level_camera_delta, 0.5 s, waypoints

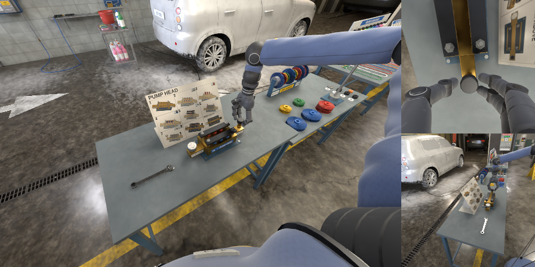R 227 586 664, 0 100 0, -36 0 93, 41, tips 0 -32 176, 15 31 178, -15 31 178. Base. Head -15 46. Camera 696, 0 72 69, 100 0 0

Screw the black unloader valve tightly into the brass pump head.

R502500501499388499499t500501500i500500500m500499500 B500500500
